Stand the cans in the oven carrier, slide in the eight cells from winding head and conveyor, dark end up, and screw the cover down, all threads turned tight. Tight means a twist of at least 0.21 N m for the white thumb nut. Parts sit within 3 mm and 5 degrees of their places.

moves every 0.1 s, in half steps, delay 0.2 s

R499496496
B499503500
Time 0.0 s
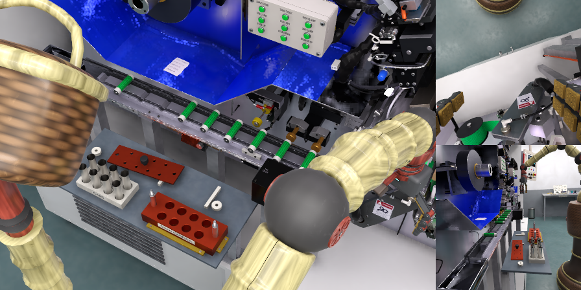C551 R588778425501600500432500573132e525666352

B498510500
B496519500
B493528500
R494498502 B491537500
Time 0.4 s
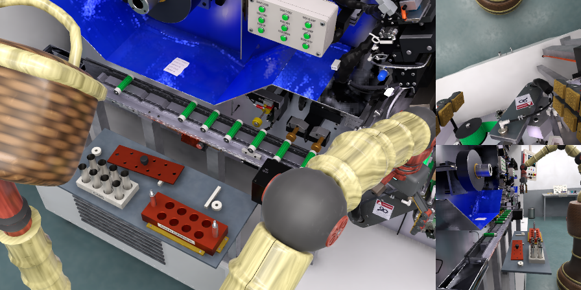C551 R585778427500600500432500573132e521666355

B490544500
B488549500
B487552501
B488553501
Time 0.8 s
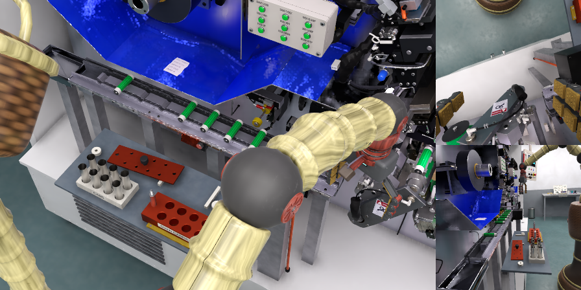C551 R569779438500600500432500573132e505666365

B488553500
B488551500
B489546500
B491540500
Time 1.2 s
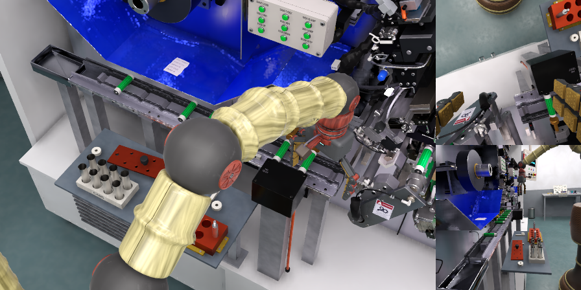C551 R549779451501600500432500573132e486666378

B492532500
B494523500
B497514500
hold
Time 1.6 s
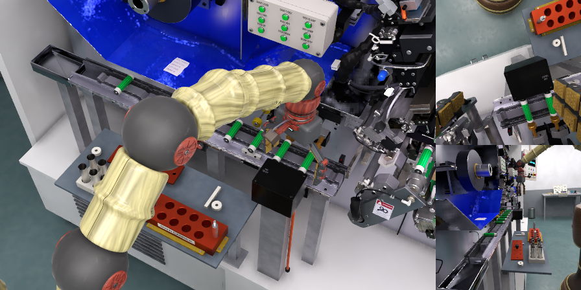C551 R537779459501600500432501573132e474666386

hold
hold
hold
hold
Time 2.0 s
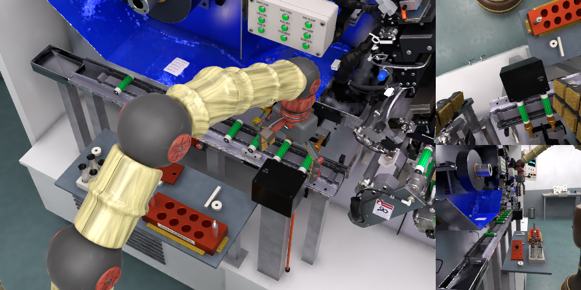C551 R537779460500600500432500573132e473666387

R469504508500494500460
R441514514500486500460
R414524522500480500460
R397528529500478500500
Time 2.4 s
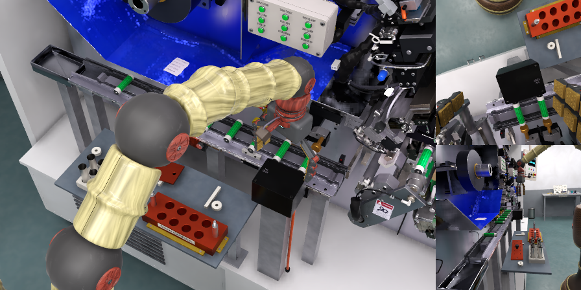C551 R530780462501600500428500569132e470665388

R389528530500476500460
R391528529501476502460
R392530531501476502460
R392528531501476502460
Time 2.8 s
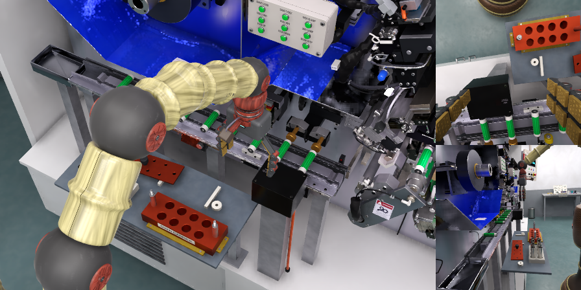C551 R507787469501600500417501556109e461665390

R392528531501476502460
R391530529501476502460
R390530531501476502460
R390530531501476504464
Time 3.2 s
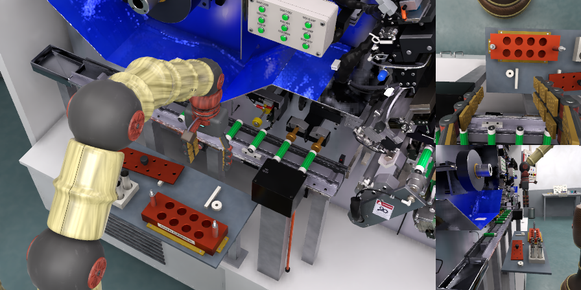C551 R483794477502600499408502540072e453666395

R392530531501476504500
R392528531501476502500
R390528531503474501500
R390528531503474501500
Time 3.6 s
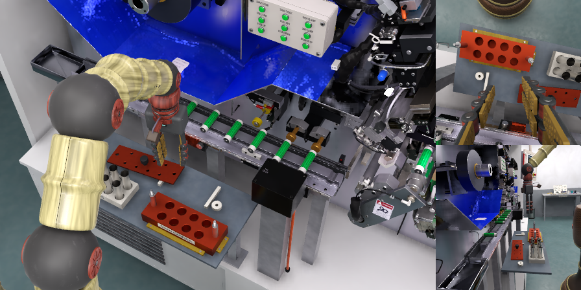C551 R459801484501600499403501522036e444669402

R392528531501476502500
R393530533501476502500
R391530533501476504500
R390530531501476504500
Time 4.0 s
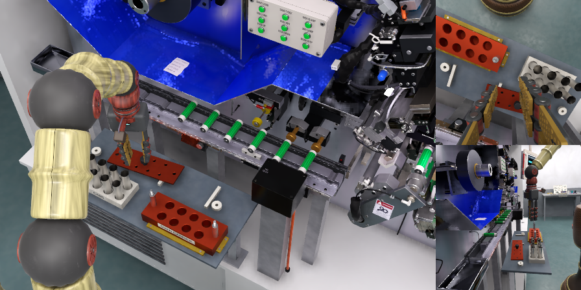C551 R435809492502600500400502503036e434674409

R393528533501476502500
R393530533501476502500
R396538531501476502500
R407548527501476502500
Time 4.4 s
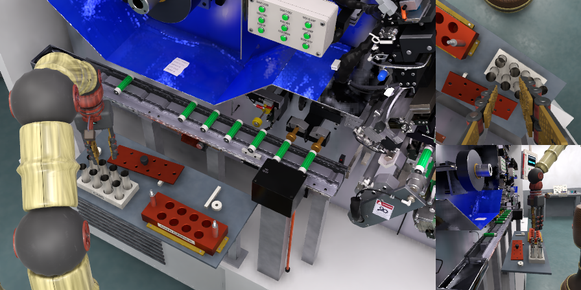C551 R411816499501600499401501485036e422682417

R440552517
R474550506503496503500
R496530500
hold
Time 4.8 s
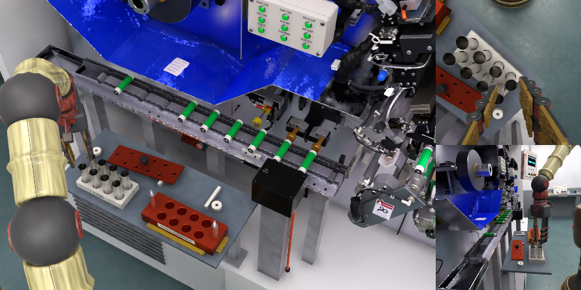C551 R397827503501600499403501475036e415691424

hold
hold
hold
hold
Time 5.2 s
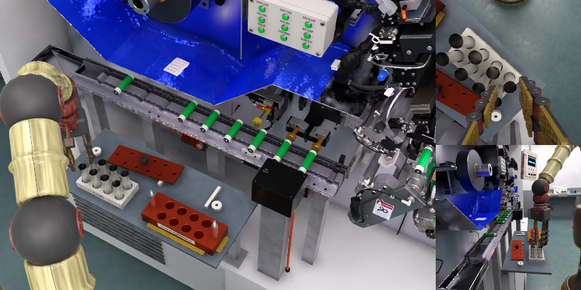C551 R397828503500600500403500475036e415691424

R499494498
R499492496
hold
R500496496
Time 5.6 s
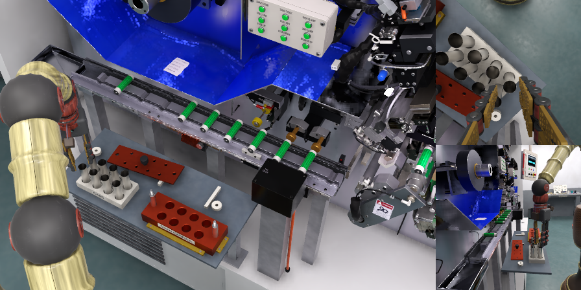C551 R397828504500600500403500475036e415691424

hold
hold
R498514501
R494534502500500500484
R496542500
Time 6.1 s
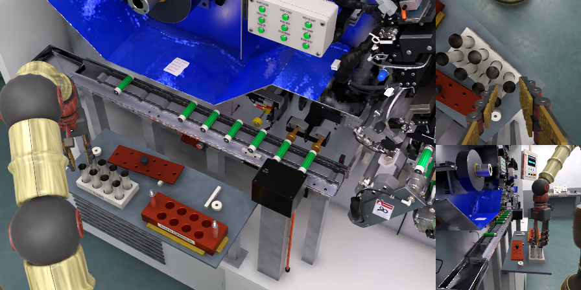C551 R397829504500600500403500475036e415692425

R499532498
R501516497
hold
hold
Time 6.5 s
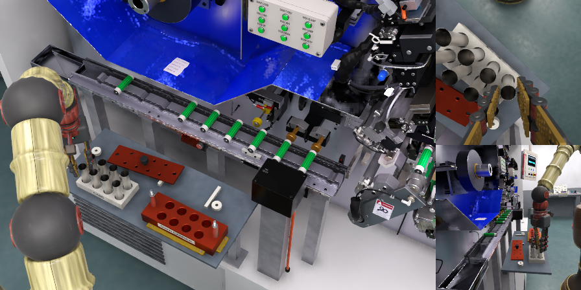C551 R396837504500600500403500475024e414697428

hold
R499496498500500500496
R499482498
R500454496
R501424497
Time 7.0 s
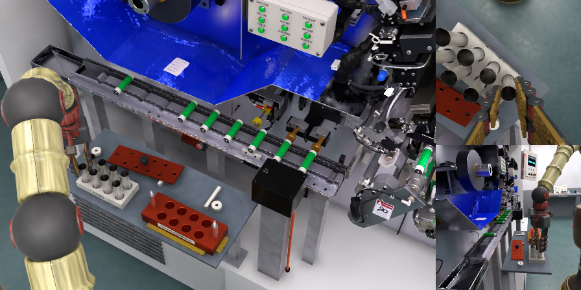C551 R396837504500600500403500475023e414696428

R499404498
R508398493
R523402487
R550424474
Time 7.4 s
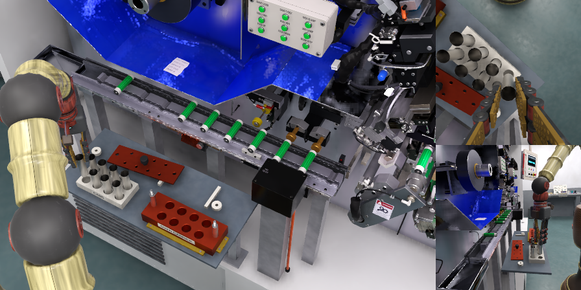C551 R396821504500600501403500475023e416686420

R583458460
R605484449
R610494447
R608496448
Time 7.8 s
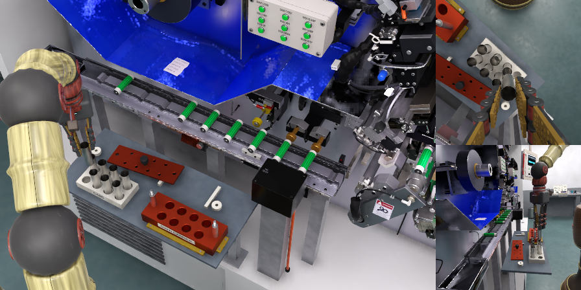C551 R410808498499600500403500475023e425676412

R609496448
R609498448
R608498446
R609496448
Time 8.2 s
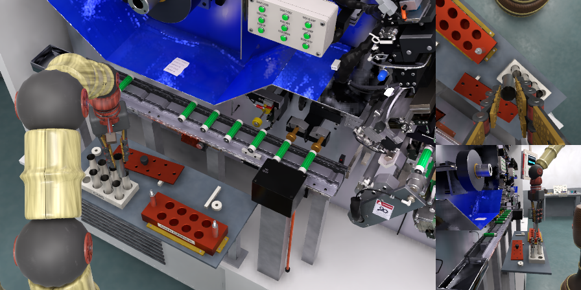C551 R434808487499600500403499475023e435671404

R610496447
R610498447
R609498448
R607500448
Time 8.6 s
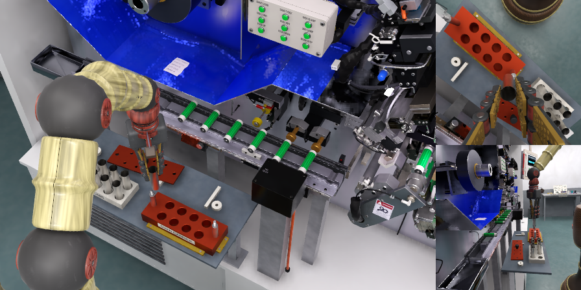C551 R458808476499600500403499475023e445668398

R607506448
R588530456
R556564472
R525582486
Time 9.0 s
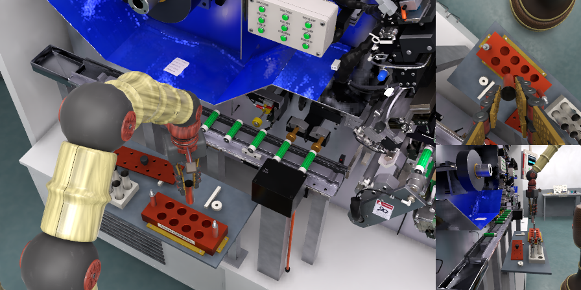C551 R481810465499600500403499475023e455668395

R507574495
R499548498
R497518497
R499500496
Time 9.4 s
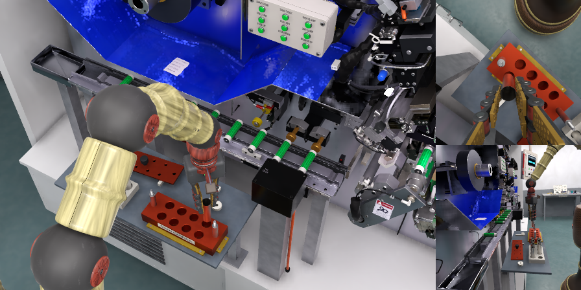C551 R486826463500600499403500475023e460676402

hold
hold
R498508501
R495520504
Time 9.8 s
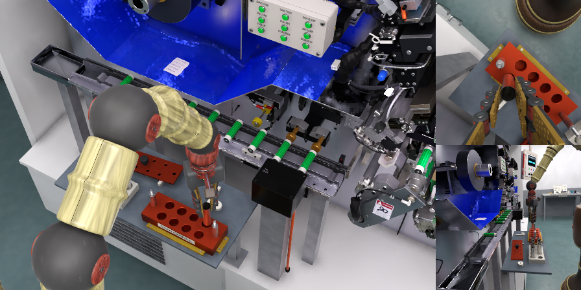C551 R486827463500600500403500475023e460676402

R496528501
R499530498
R500530496
R500526496
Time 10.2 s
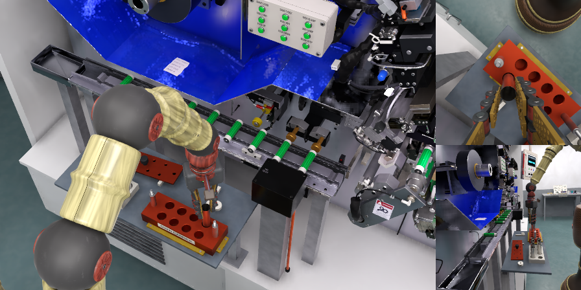C551 R485832464500600499403500475023e461680406

R499514496
R499502498
hold
hold
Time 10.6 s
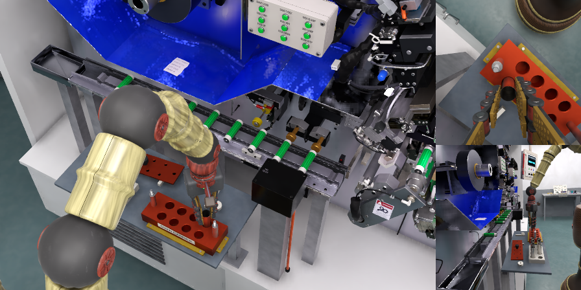C551 R485837464500600500403500475023e462682408

R501496497500500500513
hold
R499496498
hold
hold
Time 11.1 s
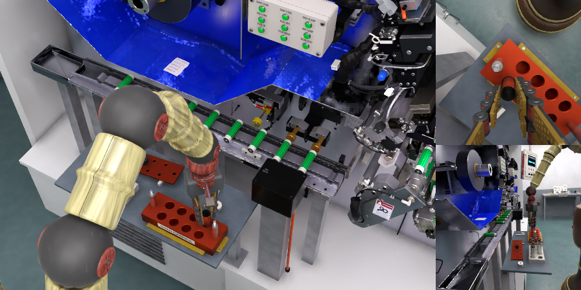C551 R486837464500600500403500475024e462682408

hold
R501478497
R499446498
R480426510
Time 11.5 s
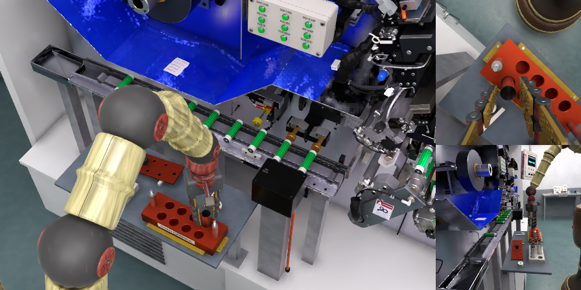C551 R485837464500600499403500475036e461681407

R446430527
R415452545
R398478558
R391496563
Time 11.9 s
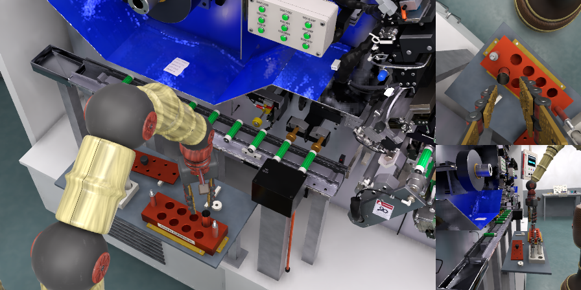C551 R478823468501600500403501475036e453675403

R391500561
R390498559
R390496559
R389496562
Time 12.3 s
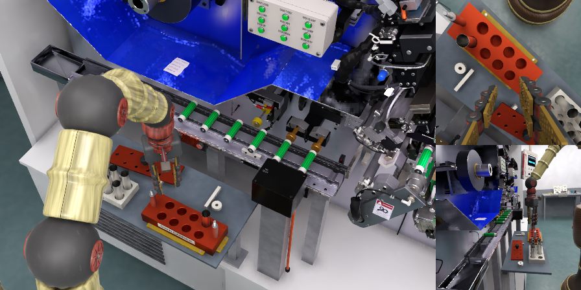C551 R454822482501600499403501475036e442678411

R389498562
R389498564
R389498564
R389500562
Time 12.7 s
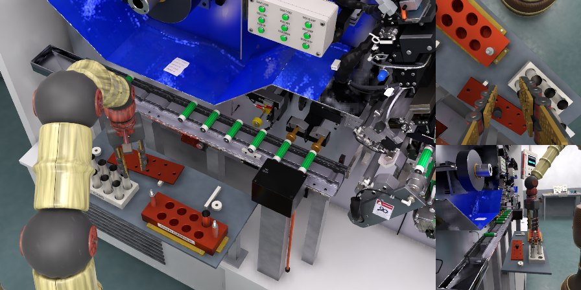C551 R430822496501600499403501475036e430684419

R391502561
R410516550
R445536530
R476538511
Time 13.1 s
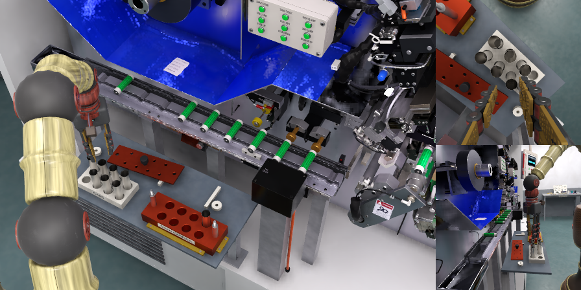C551 R406823510501600499403501475036e419693427

R494518500
hold
hold
R499496498
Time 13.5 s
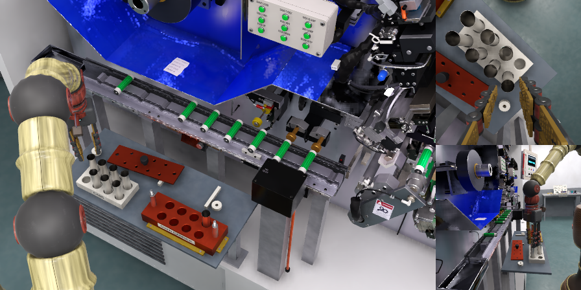C551 R401829513500600499403500475036e417697429

R500500500
R502514499
R503528497500500500484
R502534495
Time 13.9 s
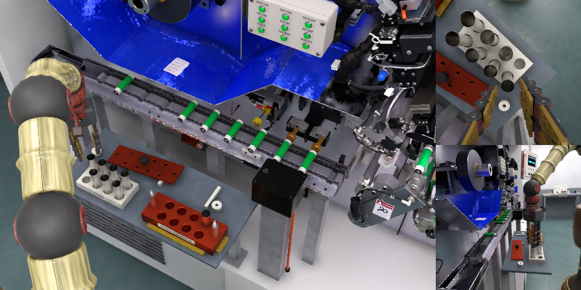C551 R401830513500600500403500475036e417698430

R500530496
R500516496
hold
hold
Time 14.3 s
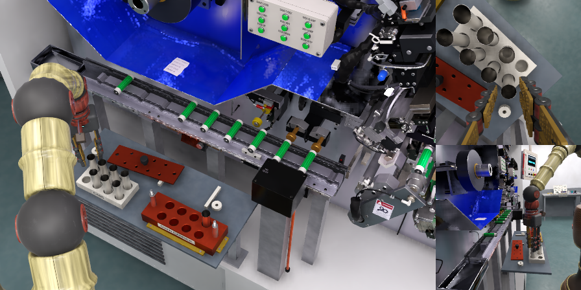C551 R401837513500600499403500475035e417701432

hold
hold
R499496498502500499495
hold
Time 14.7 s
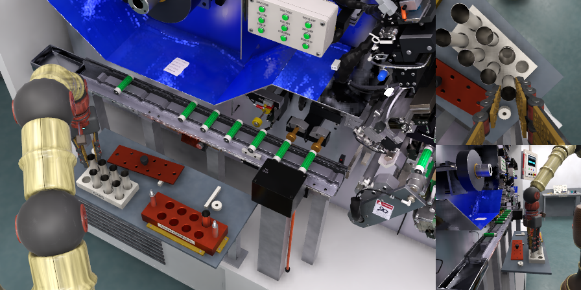C551 R401837513500600499403500475023e417701432

hold
hold
hold
hold
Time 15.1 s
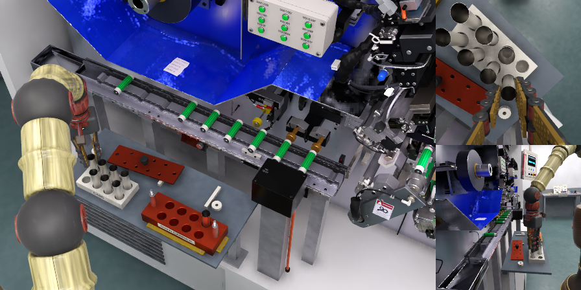C551 R401837513500600500403500475023e416701432

hold
R500494496
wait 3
R499470498
R499438498
